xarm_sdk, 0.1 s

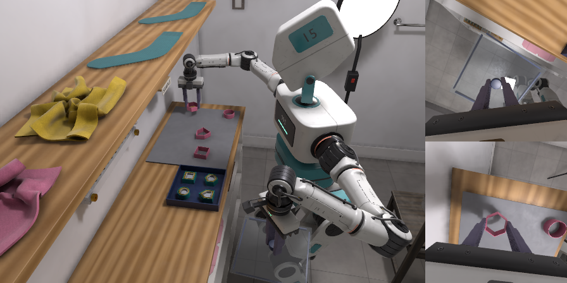R 442 -576 63, 0 0 -100, -95 31 0, 57. L 321 440 168, -1 0 -100, 25 -97 0, 29. Base. Camera 567 983 985, -12 -79 -60, -99 17 -3
right.set_servo_cartesian([442.1, -575.5, 62.9, 180.0, -0.1, -108.3])
right.set_gripper_position(380)
left.set_servo_cartesian([321.0, 440.1, 168.2, 180.0, 0.5, 14.3])
left.set_gripper_position(190)
base.move(0.0, 0.0, 0.0)

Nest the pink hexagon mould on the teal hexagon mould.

right.set_servo_cartesian([417.9, -521.6, 78.9, 180.0, -0.1, -111.3])
right.set_gripper_position(369)
left.set_servo_cartesian([320.7, 440.1, 168.8, 179.9, 0.4, 14.3])
left.set_gripper_position(126)
